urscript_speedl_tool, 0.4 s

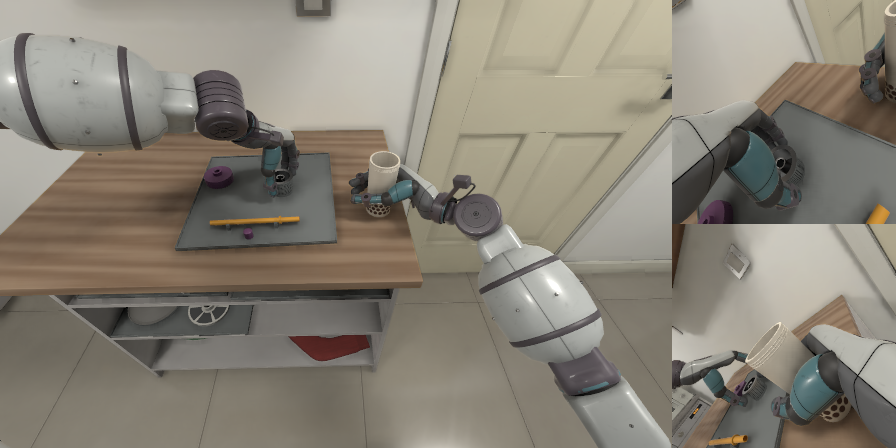R 51 427 517, -98 21 0, 0 0 100, 24, tips 22 32 153, 30 77 155, 6 75 154. L -131 438 575, 0 100 0, -34 0 -94, 65, tips 22 -15 154, 30 -100 155, 6 -99 155. Camera 484, 0 72 69, 100 0 0

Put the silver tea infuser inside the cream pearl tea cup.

speedl(in_tool([0.000, 0.000, 0.000, 0.00, 0.00, 0.00]), a=5) # right
rq_move(211) # right
set_thumb([0.000, 0.000, 0.000]) # right
set_index([0.000, 0.000, 0.000]) # right
set_middle([0.000, -0.015, 0.000]) # right
speedl(in_tool([0.000, 0.000, 0.001, 0.00, 0.00, 0.00]), a=5) # left
rq_move(144) # left
set_thumb([0.000, -0.011, 0.000]) # left
set_index([0.000, 0.014, 0.000]) # left
set_middle([0.000, 0.015, 0.000]) # left
